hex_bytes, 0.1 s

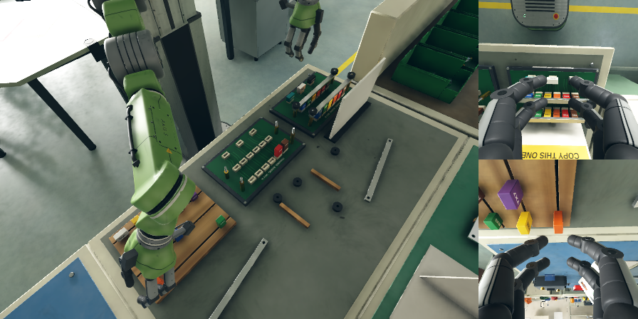R -231 549 84, -37 85 -37, 72 0 -70, 26, tips 18 -21 147, 18 21 147, -18 20 146, -18 -21 147. L 162 479 738, 0 100 0, 69 0 72, 32, tips 18 24 147, 18 -24 147, -18 -24 147, -18 24 147. Base. Camera 1492, -6 82 57, 100 7 0

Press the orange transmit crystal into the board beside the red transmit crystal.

800800800800800800CAF800800800800800800800800800800800800800800800800800800C13800800800800800800800800800800800800800800800
